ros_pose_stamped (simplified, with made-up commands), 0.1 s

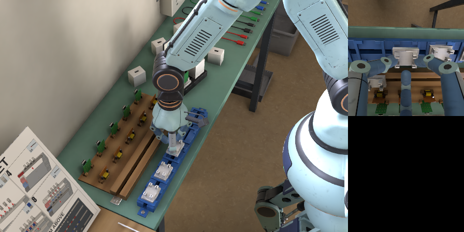R 391 100 68, -2 4 -100, 65 76 2, 26, tips 0 -25 146, 20 13 146, -12 7 142. Base. Camera 215 805 1031, 15 -63 -76, -97 -23 0
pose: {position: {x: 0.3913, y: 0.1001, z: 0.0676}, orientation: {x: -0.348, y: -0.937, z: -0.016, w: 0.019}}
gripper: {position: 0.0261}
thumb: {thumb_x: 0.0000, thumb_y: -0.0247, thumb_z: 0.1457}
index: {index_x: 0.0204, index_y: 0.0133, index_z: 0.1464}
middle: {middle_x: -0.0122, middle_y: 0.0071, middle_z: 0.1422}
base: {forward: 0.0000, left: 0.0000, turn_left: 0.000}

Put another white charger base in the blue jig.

pose: {position: {x: 0.3913, y: 0.1002, z: 0.0623}, orientation: {x: -0.345, y: -0.938, z: -0.017, w: 0.019}}
gripper: {position: 0.0111}
thumb: {thumb_x: 0.0000, thumb_y: -0.0170, thumb_z: 0.1428}
index: {index_x: 0.0125, index_y: 0.0022, index_z: 0.1420}
middle: {middle_x: -0.0120, middle_y: 0.0072, middle_z: 0.1423}
